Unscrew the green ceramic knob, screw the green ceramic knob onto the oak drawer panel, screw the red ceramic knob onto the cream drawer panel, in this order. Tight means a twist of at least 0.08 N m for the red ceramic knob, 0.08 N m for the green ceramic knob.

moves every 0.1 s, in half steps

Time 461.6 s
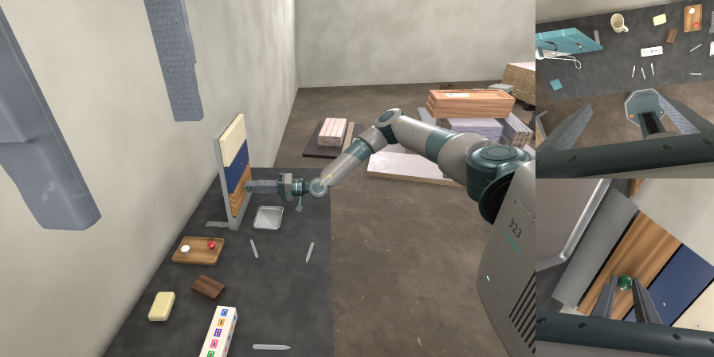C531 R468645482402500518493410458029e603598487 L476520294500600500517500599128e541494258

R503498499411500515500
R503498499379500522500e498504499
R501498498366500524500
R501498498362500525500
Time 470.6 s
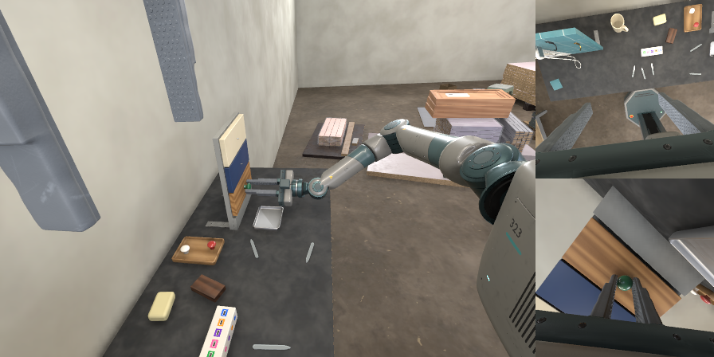C531 R468645482402499517485555418029e608607486 L476520294500600500517500599128e541494258

R504500501514500496508
R503496499552500489500e493490502
R501496496594500482500
R499496496623500477500
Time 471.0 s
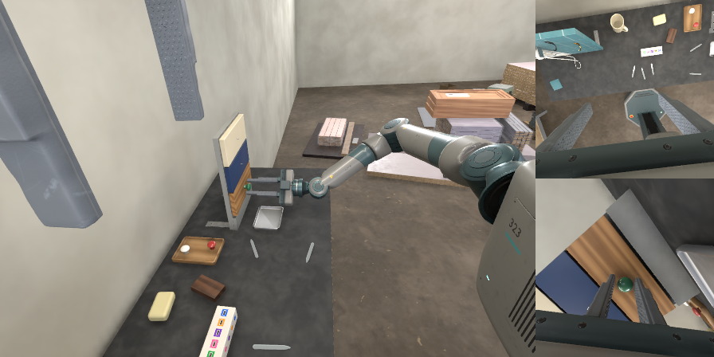C531 R468645483402500518488574434037e608606487 L476520295500600500517500599128e541494258

R501498498634500476500
R501498498636500475500
R501496498636500475500e489490501
R501496498638500475500
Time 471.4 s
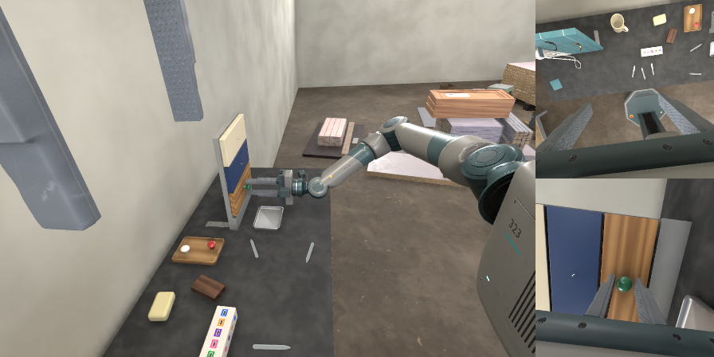C531 R468645482402500518502600507037e607604487 L476520294500600500517500599128e541494258

R501496498638500475500
R503496499638500475500
R501496496638500475500
R503496497638500475500e489490501
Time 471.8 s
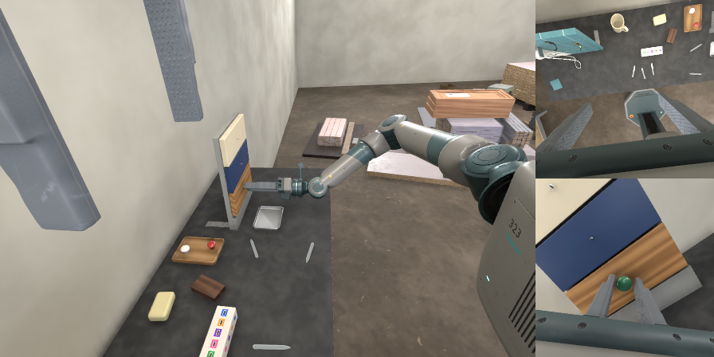C531 R468645483402500518514562577037e606603487 L476520294500600500517500599128e541494258

R501496496636500475500
R501496498636500475500
R501498498636500475500
R501498498638500475500
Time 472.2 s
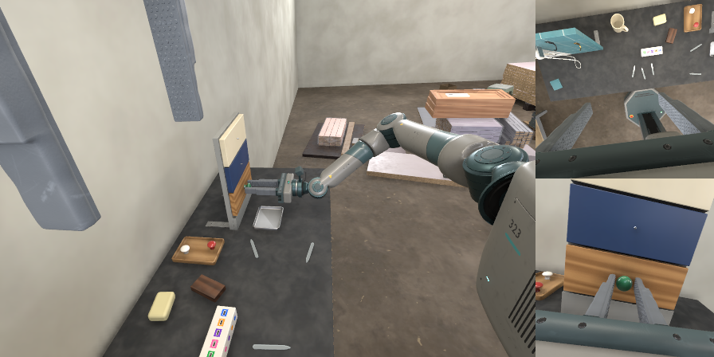C531 R468645482402500518518485597037e605601487 L476520294500600500517500599128e541495258

R503498499638500475500e487488500
R503496499638500475500
R503496499639500473500
R501496496637500473500
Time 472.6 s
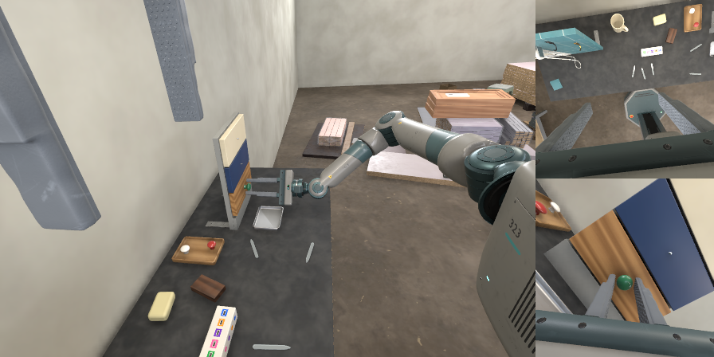C531 R468645483402500518510417554037e604600487 L476520294500600500517500599128e541494258

R501496496637500473500
R501496498638500475500
R503498499632500475500e485488500
R501496498593500484500
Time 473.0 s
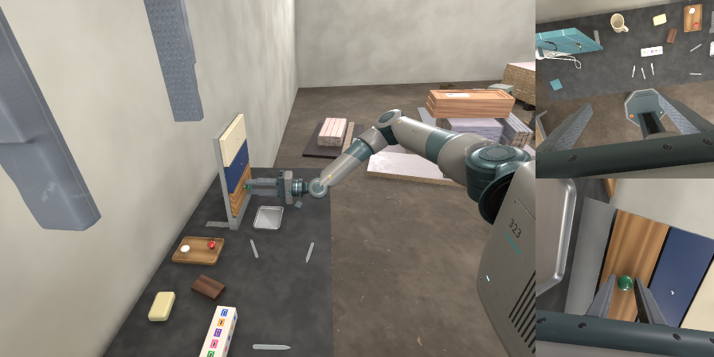C531 R468645482402500518496403477037e603598487 L476520294500600500517500599128e541494258

R501496498549500491500
hold
R503496499504500499494
hold
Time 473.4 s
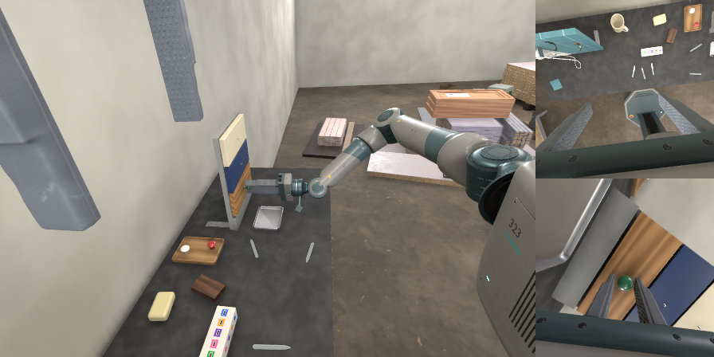C531 R468645483402500518492410457037e602597487 L476520294500600500517500599128e541494258

hold
hold
hold
hold
R501498496500500500494
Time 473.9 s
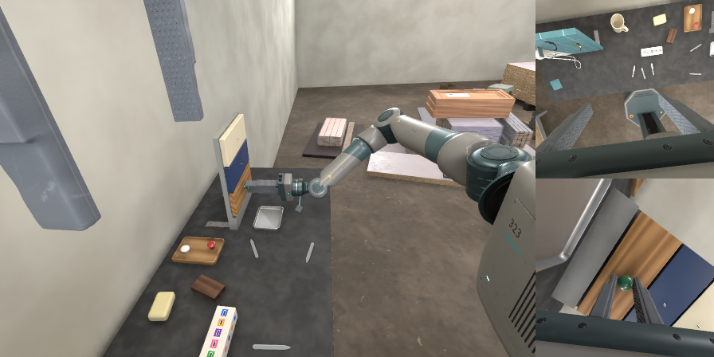C531 R468645483402500518492410457031e602597487 L476520294500600500517500599128e541494258

hold
R501498498491500501500
R501498498453500508500
R501498498411500515494
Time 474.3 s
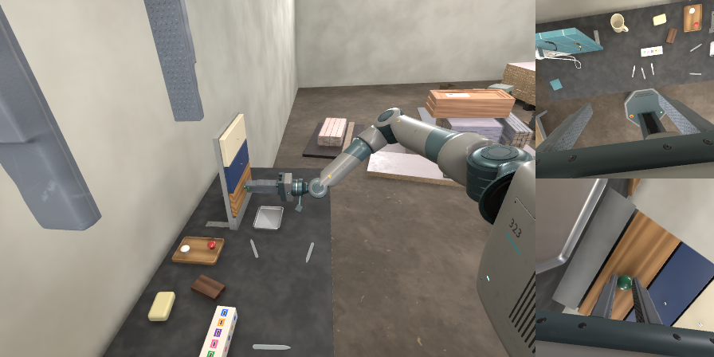C531 R468645483402500518494407464029e603597487 L476520294500600500517500599128e541494258

R501498498379500522500
R501498498368500525500
R501498498364500525500
R501498498362500525500e504510499
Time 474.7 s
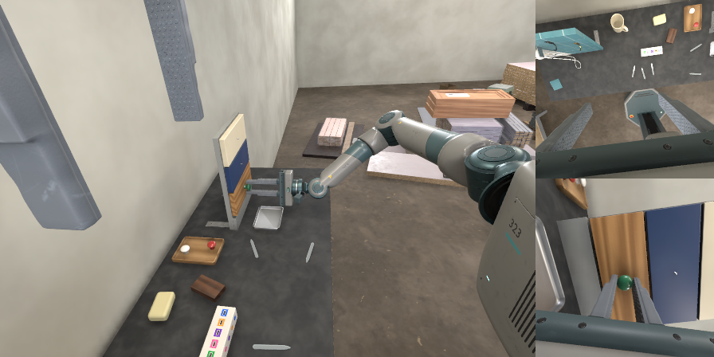C531 R468645483402500518507407536029e604600487 L476520294500600500517500599128e541494258

R501496498362498525500
R501496498362498525500
R501496498362500525500e504508499
R503496499362500525500
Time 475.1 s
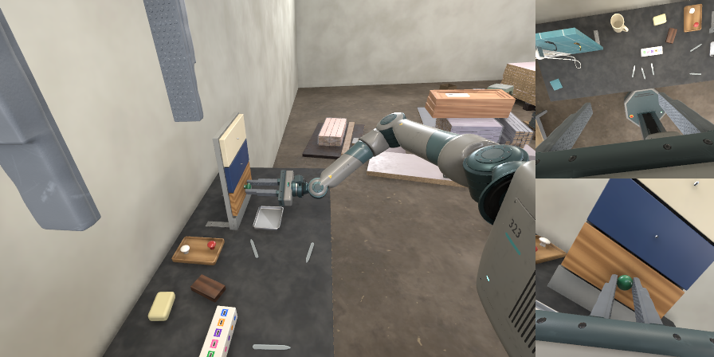C531 R468646482402500518517465592029e605601487 L476520294500600500517500599128e541494258

R503494499361500527500
R503494499361500527500e498504499
R502494501361500527500
R502494501361500527500
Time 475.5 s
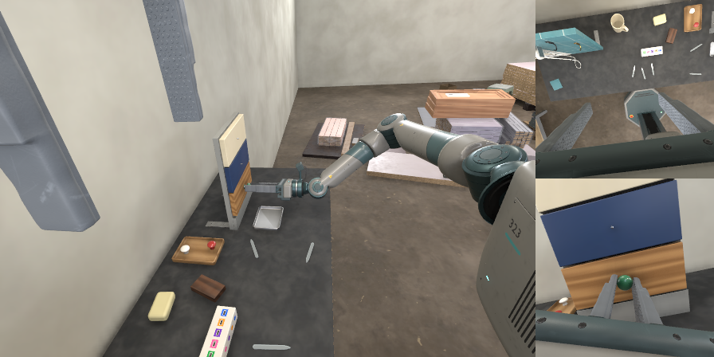C531 R468646482402500517516546588029e606602487 L476520294500600500517500599128e541494258

R502494501362502525500
R502496501362502525500
R501496503362502525500
R501496503362502525500
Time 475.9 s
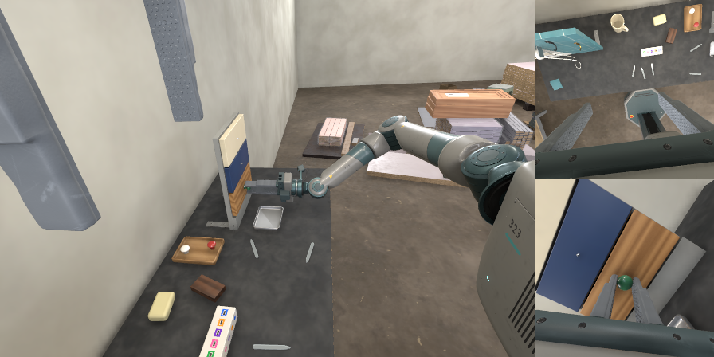C531 R468645482401500517504597526029e607604487 L476520294500600500517500599128e541494258

R503498503362502525500e503508499
R503498503362502525500
R503498503362502525500
R503498503369502523500
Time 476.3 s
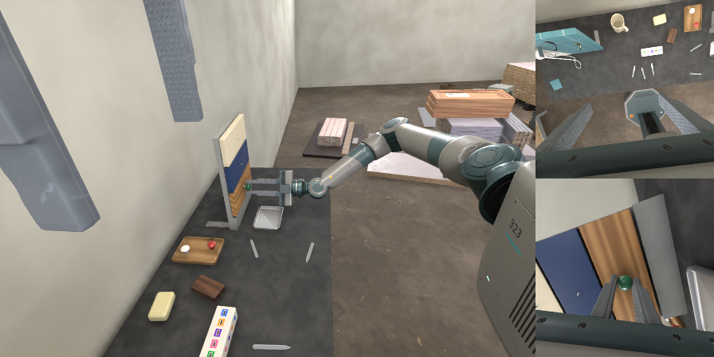C531 R468645482402499517490584447029e608606487 L476520294500600500517500599128e541494258

R503500503407500516500
R503500503449500507500
hold
hold
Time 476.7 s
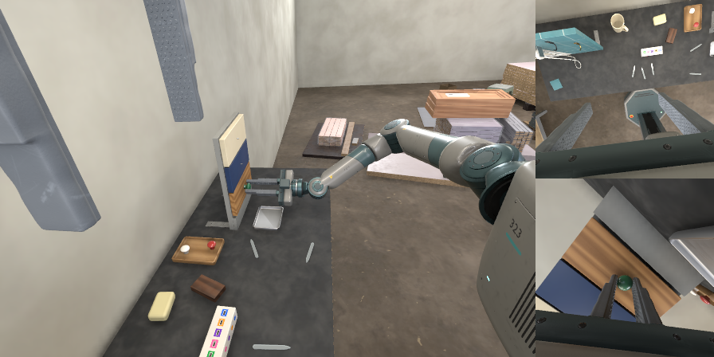C531 R468645482402500517485555418029e608607487 L476520294500600500517500599128e541494258

hold
hold
R504500501505500497515
R504500501516500497508
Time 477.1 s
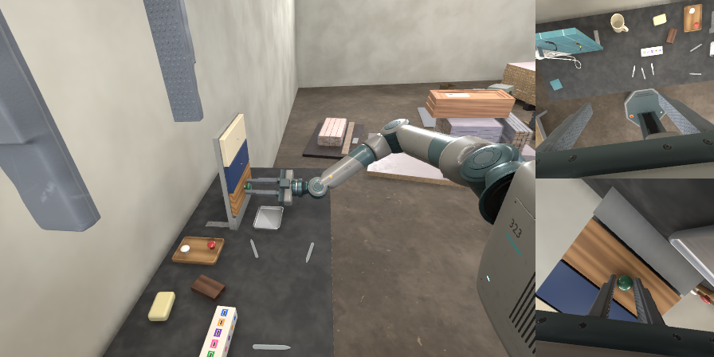C531 R468645482402500518485555418034e609607487 L476520294500600500517500599128e541494258

R502500501554500490500e491492501
R501498498593500484500
R501496496622500478500
R501496496634500476500
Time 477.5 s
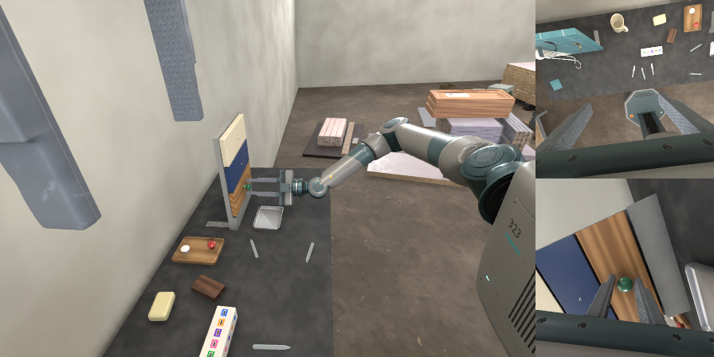C531 R468645483402500518492590458037e608606487 L476520294500600500517500599128e541495258

R501498496636500475500
R501496498638500475500
R503498499638500475500e489488501
R501496498638500475500
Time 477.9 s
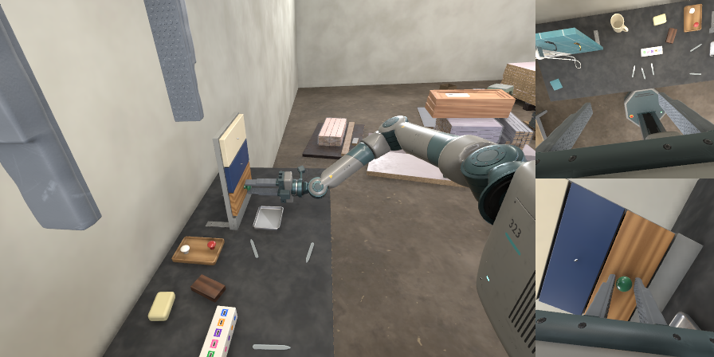C531 R468645483402500517507593537037e607604487 L476520294500600500517500599128e541494258

R501496498638500475500
R501498496638500475500
R503498499638500475500
R503498499638500475500
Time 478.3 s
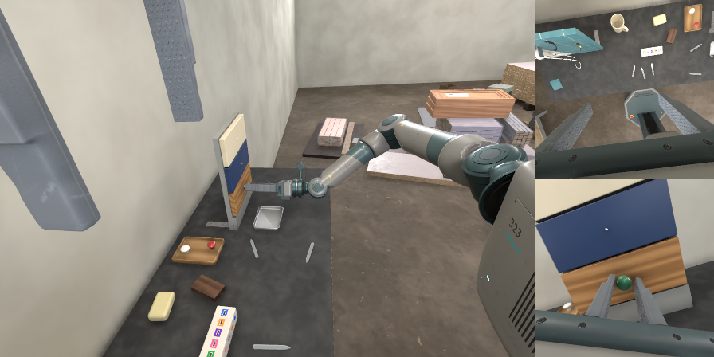C531 R468645482402500517516545588037e606603487 L476520294500600500517500599128e541494258

R501496498638500475500e489488501
R501496496636500475500
R501494496638500475500
R501496496638500475500
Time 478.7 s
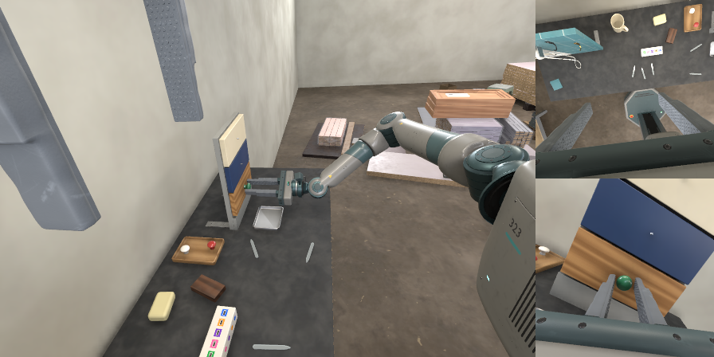C531 R468645482402500518516455588037e605601487 L476520294500600500517500599128e541494258

R501496498638500475500
R501496498636500475500e487490500
R503496499636500475500
R503496499638500475500
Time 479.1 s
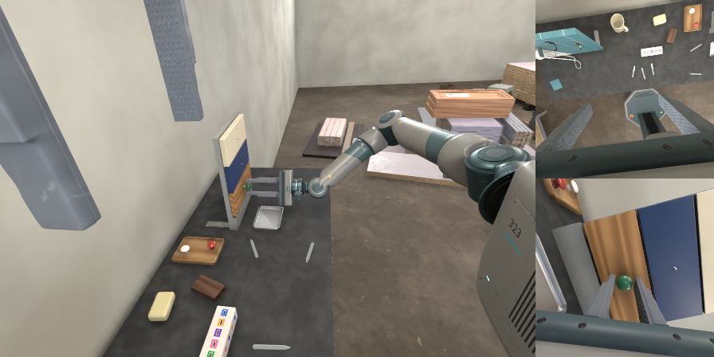C531 R468645482402500518505404527037e604599487 L476520294500600500517500599128e541494258

R503498499638500475500
R501498498630500475500
R501496498592500481500e487488500
R501498496549500491500
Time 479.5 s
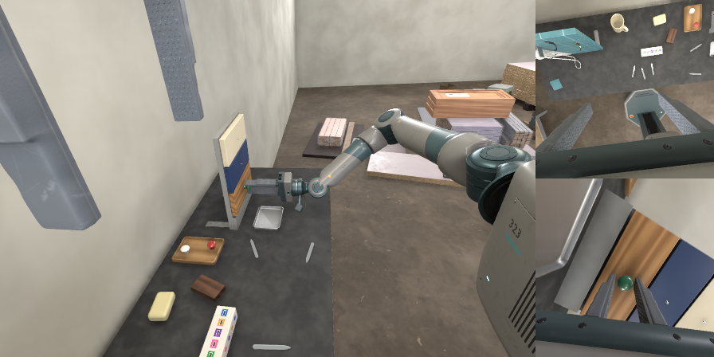C531 R468645483402500518493408461037e603598487 L476520294500600500517500599128e541494258

hold
R503496499504500499494
R503496499
R503496499500500500494
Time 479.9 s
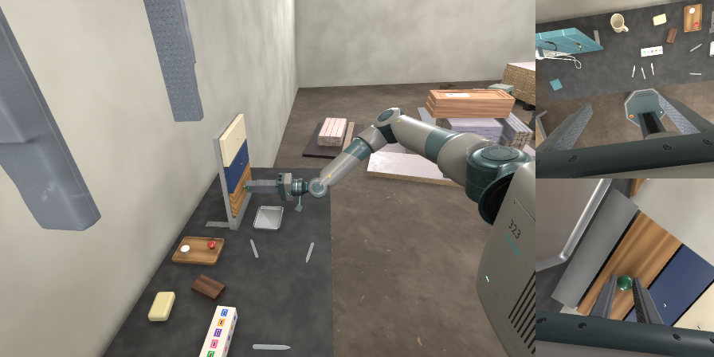C531 R468645482402500518492410457029e603597487 L476520294500600500517500599128e541495258

hold
R501498498493500502500
R501498498455500509500
R501498498411500515494
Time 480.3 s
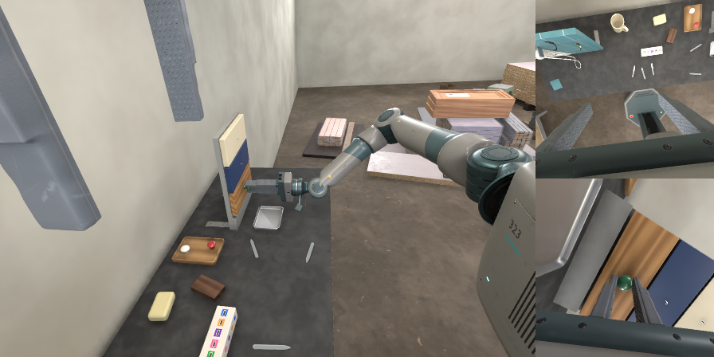C531 R468645482402500518495405470029e603597487 L476520294500600500517500599128e541495258

R501498498379500522500
R503498499366500524500
R503498499364500525500
R503498499362500525500e503508499
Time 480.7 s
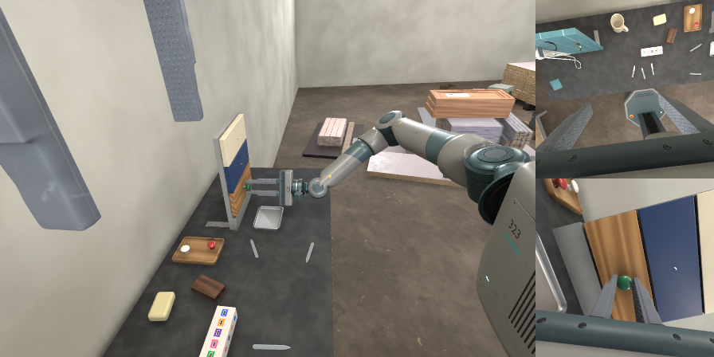C531 R468645482402500518509411546029e604600487 L476520294500600500517500599128e541495258

R501496498362500525500
R501496498362500525500
R501496498362500525500
R503496499362500525500
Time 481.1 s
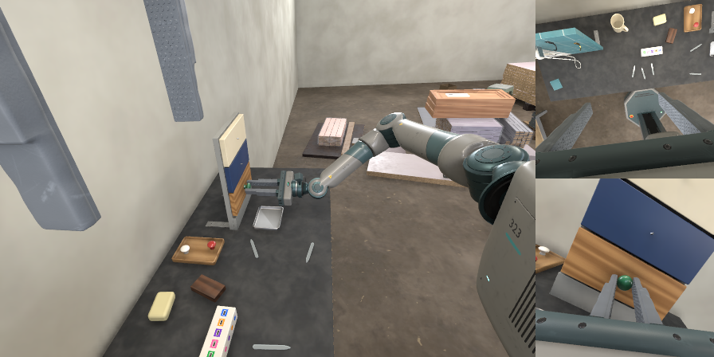C531 R468645482402500518517475595029e605601487 L476520294500600500517500599128e541494258

R503496499362500525500e504508499
R502496501361500527500
R502496501361500527500
R502496501361500527500
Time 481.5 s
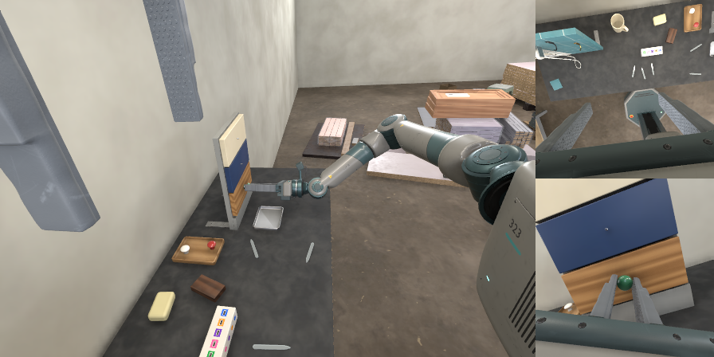C531 R468645482402500518516546588029e606603487 L476520294500600500517500599128e541494258

R502496501362500525500e498504499
R502496501362500525500
R502496501362502525500
R501496503362502525500
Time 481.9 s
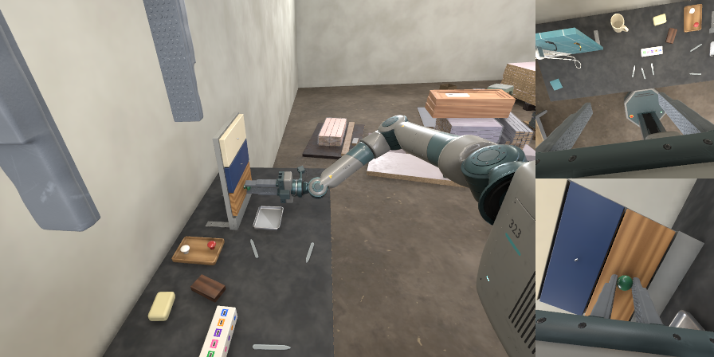C531 R468645482401500517503599516029e607604487 L476520294500600500517500599128e541494258

R501498503362502525500
R501498503362502525500
R501498503362502525500
R501498503369500523500e503506499
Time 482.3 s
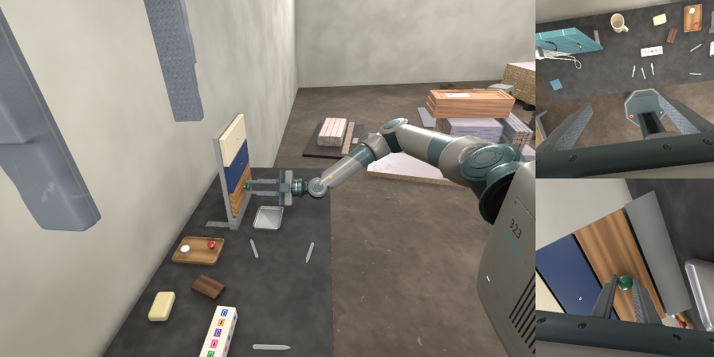C531 R468645482402499518489579439029e608606487 L476520294500600500517500599128e541494258

R501500503407500516500
R502500501449500509500
hold
hold
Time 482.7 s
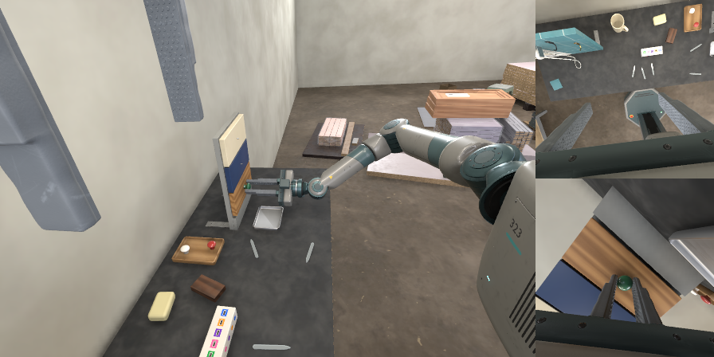C531 R468645482402499518485555418029e608607487 L476520294500600500517500599128e541494258

hold
hold
R502500501505500497514
R502500501516500495508
R502500501554500488500
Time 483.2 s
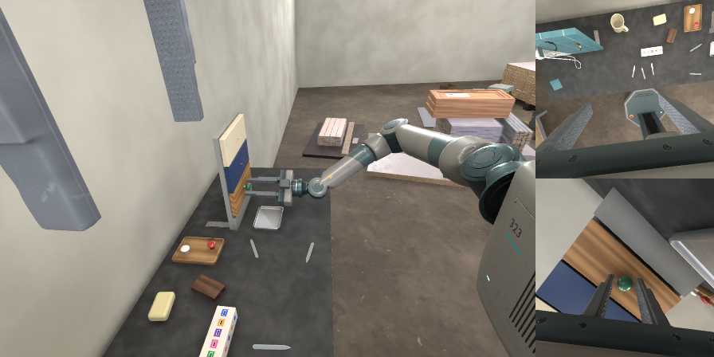C531 R468645482402500518485557419041e608607487 L476520294500600500517500599128e541494258

R503498499594500482500
R503496497622500478500
R501496496634500476500
R501496496636500475500e491490501
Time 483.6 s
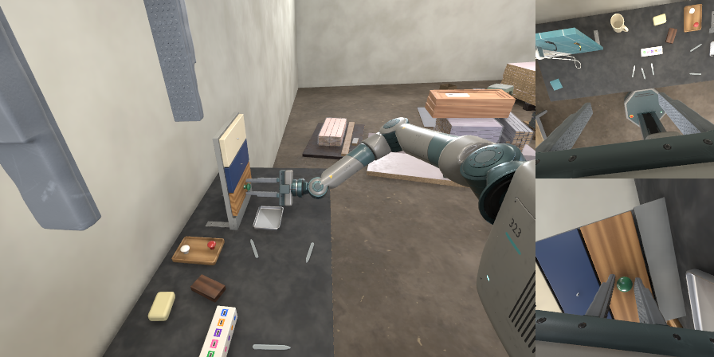C531 R468645483402500518494594468037e608606487 L476520294500600500517500599128e541494258

R501496498636500475500
R503496499638500475500
R501496498638500475500
R501498498638500475500e489490501
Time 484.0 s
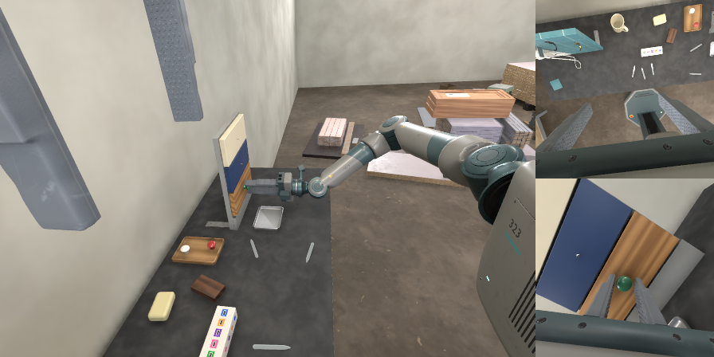C531 R468645483402500518508588546037e607604487 L476520294500600500517500599128e541494258

R501498498638500475500
R501496498638500475500
R503496497636500475500
R503496497636500475500e489488501
